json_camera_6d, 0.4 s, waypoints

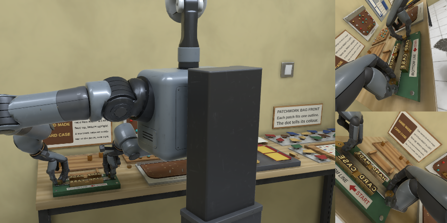R -228 248 1419, -4 97 25, -49 -24 84, 16, tips 16 29 123, 25 61 124, 6 63 124, -13 41 58. L -415 261 1358, 2 97 25, -54 22 -81, 16, tips 17 -29 123, 25 -62 125, 6 -61 124, -13 -41 58. Base. Camera 578, 0 -98 -21
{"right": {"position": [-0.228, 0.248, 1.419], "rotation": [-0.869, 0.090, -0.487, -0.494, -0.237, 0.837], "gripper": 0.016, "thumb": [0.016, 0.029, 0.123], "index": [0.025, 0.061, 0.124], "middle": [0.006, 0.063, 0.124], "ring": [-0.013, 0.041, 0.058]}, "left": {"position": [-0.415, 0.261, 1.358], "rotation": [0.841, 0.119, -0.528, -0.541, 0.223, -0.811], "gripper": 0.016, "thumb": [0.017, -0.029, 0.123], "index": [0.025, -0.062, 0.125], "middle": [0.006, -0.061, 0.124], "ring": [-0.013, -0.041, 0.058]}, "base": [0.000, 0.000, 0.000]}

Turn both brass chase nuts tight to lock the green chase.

{"right": {"position": [-0.225, 0.248, 1.422], "rotation": [-0.943, 0.058, -0.327, -0.330, -0.251, 0.910], "gripper": 0.001, "thumb": [0.020, 0.060, 0.110], "index": [0.024, 0.047, 0.119], "middle": [0.006, 0.049, 0.118], "ring": [-0.013, 0.042, 0.057]}, "left": {"position": [-0.413, 0.260, 1.358], "rotation": [0.642, 0.166, -0.749, -0.766, 0.181, -0.616], "gripper": 0.001, "thumb": [0.021, -0.064, 0.108], "index": [0.024, -0.044, 0.118], "middle": [0.006, -0.048, 0.117], "ring": [-0.013, -0.042, 0.057]}, "base": [0.000, 0.000, 0.000]}
